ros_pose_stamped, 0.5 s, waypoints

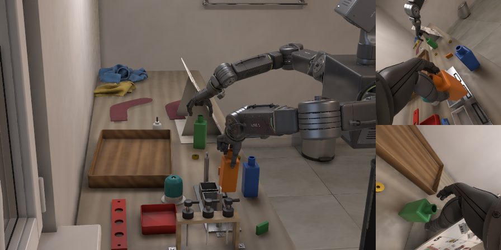R 469 -502 146, -8 -24 -97, 95 -31 0, 66, tips 13 0 104, 20 79 105, 5 79 105, -9 34 56, -18 32 50. L 455 8 171, 7 -7 -100, -3 100 -7, 42, tips 13 -11 105, 20 -66 105, 6 -66 105, -8 -33 49, -18 -33 44. Base. Camera 783 1461 835, -12 -93 -35, -99 13 2
right_pose: {position: {x: 0.4693, y: -0.5022, z: 0.1463}, orientation: {x: 0.802, y: 0.584, z: -0.106, w: 0.074}}
right_gripper: {position: 0.0665}
right_thumb: {thumb_x: 0.0128, thumb_y: -0.0002, thumb_z: 0.1043}
right_index: {index_x: 0.0196, index_y: 0.0786, index_z: 0.1053}
right_middle: {middle_x: 0.0054, middle_y: 0.0791, middle_z: 0.1053}
right_ring: {ring_x: -0.0085, ring_y: 0.0340, ring_z: 0.0560}
right_little: {little_x: -0.0176, little_y: 0.0323, little_z: 0.0500}
left_pose: {position: {x: 0.4553, y: 0.0080, z: 0.1710}, orientation: {x: -0.016, y: 0.999, z: -0.036, w: 0.033}}
left_gripper: {position: 0.0422}
left_thumb: {thumb_x: 0.0130, thumb_y: -0.0113, thumb_z: 0.1047}
left_index: {index_x: 0.0202, index_y: -0.0659, index_z: 0.1054}
left_middle: {middle_x: 0.0057, middle_y: -0.0662, middle_z: 0.1053}
left_ring: {ring_x: -0.0080, ring_y: -0.0334, ring_z: 0.0493}
left_little: {little_x: -0.0176, little_y: -0.0328, little_z: 0.0444}
base: {forward: 0.0000, left: 0.0000, turn_left: 0.000}

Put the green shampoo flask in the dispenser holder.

right_pose: {position: {x: 0.4688, y: -0.5023, z: 0.1464}, orientation: {x: 0.801, y: 0.586, z: -0.100, w: 0.073}}
right_thumb: {thumb_x: 0.0128, thumb_y: -0.0001, thumb_z: 0.1043}
right_index: {index_x: 0.0196, index_y: 0.0786, index_z: 0.1054}
right_middle: {middle_x: 0.0054, middle_y: 0.0789, middle_z: 0.1053}
right_ring: {ring_x: -0.0086, ring_y: 0.0333, ring_z: 0.0565}
right_little: {little_x: -0.0173, little_y: 0.0323, little_z: 0.0500}
left_pose: {position: {x: 0.4952, y: 0.0039, z: 0.1538}, orientation: {x: 0.002, y: 0.997, z: -0.054, w: 0.050}}
left_gripper: {position: 0.0276}
left_thumb: {thumb_x: 0.0157, thumb_y: -0.0426, thumb_z: 0.0964}
left_index: {index_x: 0.0185, index_y: -0.0497, index_z: 0.1021}
left_middle: {middle_x: 0.0044, middle_y: -0.0509, middle_z: 0.1010}
left_ring: {ring_x: -0.0080, ring_y: -0.0344, ring_z: 0.0475}
left_little: {little_x: -0.0177, little_y: -0.0338, little_z: 0.0436}
base: {forward: 0.0002, left: -0.0001, turn_left: -0.001}
